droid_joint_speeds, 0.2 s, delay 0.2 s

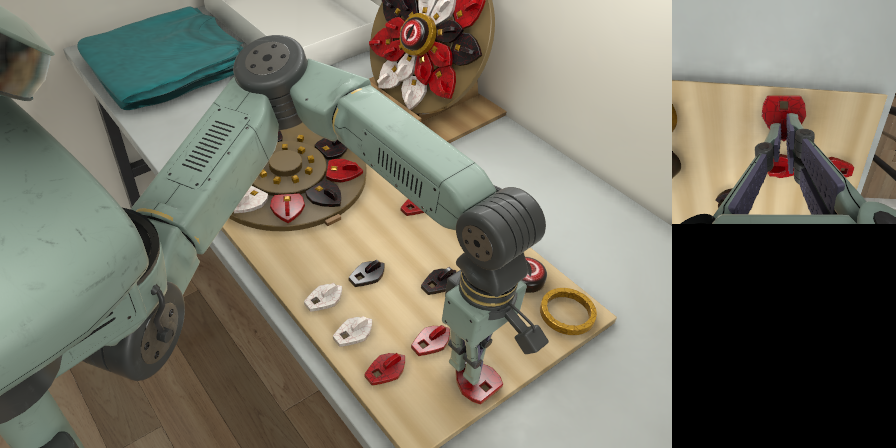R joints -24 105 85 120 74 87 0, 551 -256 50, 0 0 -100, -99 11 0, 6. Torso joints 590. Base. Camera 95 -487 787, 49 51 -71, 71 -70 -2

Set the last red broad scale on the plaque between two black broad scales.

[-0.63, -0.07, -0.28, 0.05, -0.08, 0.25, 0.83, 0.97, -0.004, 0.000, 0.000, 0.00]
